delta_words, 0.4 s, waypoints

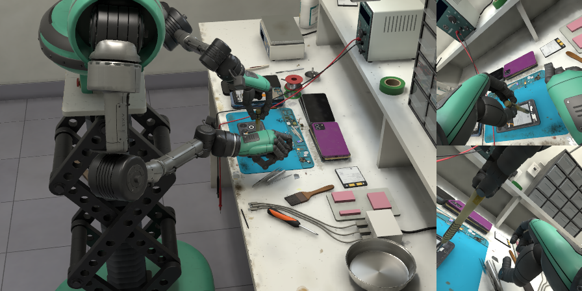R 151 1073 1443, 61 79 8, 78 -62 11, 16, tips 17 25 106, 17 68 107, 6 44 74, -10 41 66, -21 39 60. L 90 995 1535, 2 100 3, -92 3 -38, 5, tips 15 -38 124, 24 -57 125, 6 -58 124, -10 -43 56, -22 -42 51. Base. Camera 1888, -1 58 81, 100 1 0

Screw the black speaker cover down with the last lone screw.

R left 1 away 1t500499501i500500500m500500499r500500500l500500500 L right 0 tipaway 0 close 5t501491497i498506498m499504498r500500500l501501501 B500500500
